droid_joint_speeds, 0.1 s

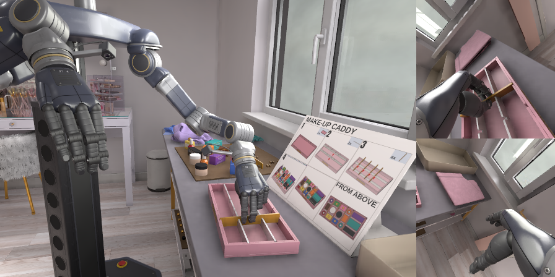R joints 81 69 -65 127 54 -100 48, 401 -331 1013, 0 0 -100, 94 -34 0, 96, tips 15 -12 123, 21 106 124, 4 106 125, -13 107 122, -28 104 102. L joints 21 45 -66 68 53 -50 -26, 574 5 777, 10 -3 -99, -56 83 -8, 0, tips 15 -39 124, 24 -53 126, 6 -54 125, -10 -43 56, -22 -42 51. Torso joints 558. Base. Camera 762 -610 1143, -43 87 -24, 89 45 2

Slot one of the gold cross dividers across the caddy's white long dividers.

[0.00, 0.00, 0.00, 0.00, 0.00, 0.00, 0.00, 0.00, 0.000, 0.000, 0.000, 0.000, 0.000, 0.000, 0.000, 0.000, 0.000, 0.000, 0.000, 0.000, 0.000, 0.000, 0.000, -0.01, -0.02, 0.02, -0.04, 0.07, 0.04, -0.07, 1.00, 0.000, 0.000, 0.000, 0.000, 0.000, 0.000, 0.000, 0.000, 0.000, 0.000, 0.000, 0.000, 0.000, 0.000, 0.000, 0.000, 0.000, 0.000, 0.00]
